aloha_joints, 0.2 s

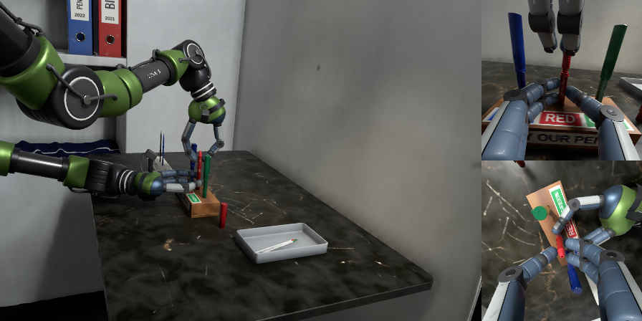R joints -45 42 64 -29 -86 -127, 568 202 885, -9 0 -100, -98 20 9, 10, tips 0 -14 145, 12 14 147, -12 13 146. L joints 6 -16 92 106 -44 -22, 560 198 818, 100 8 0, 8 -100 0, 6, tips 0 13 145, 12 -10 147, -12 -11 147. Torso joints 570. Base. Camera 347 -709 1161, 33 90 -29, 94 -31 9
[0.112, -0.287, 1.599, 1.853, -0.763, -0.388, 0.05, 0.000, 0.013, 0.145, 0.012, -0.010, 0.147, -0.012, -0.011, 0.147, -0.783, 0.725, 1.124, -0.508, -1.500, -2.212, 0.08, 0.000, -0.014, 0.145, 0.012, 0.014, 0.147, -0.012, 0.013, 0.146, 0.570, 0.000, 0.000, 0.000]

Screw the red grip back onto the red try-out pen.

[0.112, -0.278, 1.567, 1.873, -0.769, -0.415, 0.00, 0.000, 0.010, 0.144, 0.012, -0.007, 0.146, -0.012, -0.009, 0.146, -0.783, 0.727, 1.119, -0.508, -1.498, -2.211, 0.08, 0.000, -0.014, 0.145, 0.012, 0.013, 0.147, -0.012, 0.013, 0.146, 0.570, 0.000, 0.000, 0.000]
